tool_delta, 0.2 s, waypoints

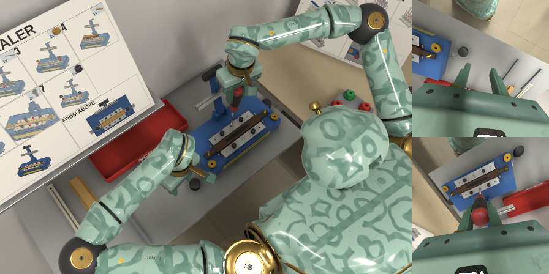R 88 862 613, -1 100 0, -88 -1 -48, 29. L -62 953 388, -1 100 0, -64 0 -77, 44. Base. Camera 1096, 1 87 49, 100 -1 0

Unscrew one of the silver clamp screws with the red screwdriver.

R500500495500500501472 L500500500 B500500500
